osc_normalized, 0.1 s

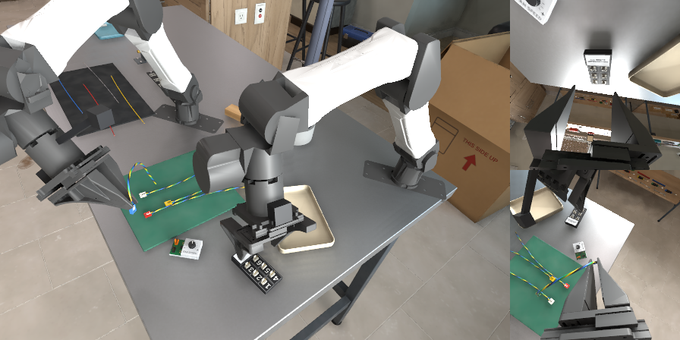R 482 -168 148, 9 70 -71, 97 9 20, 9. L 430 30 64, 33 29 -90, -74 67 -5, 64. Camera 736 92 533, -71 -19 -68, -33 94 9

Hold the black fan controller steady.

[0.000, 0.000, 0.000, 0.000, 0.000, 0.000, 1.00, 0.004, -0.002, 0.001, 0.016, -0.023, -0.233, -0.70]
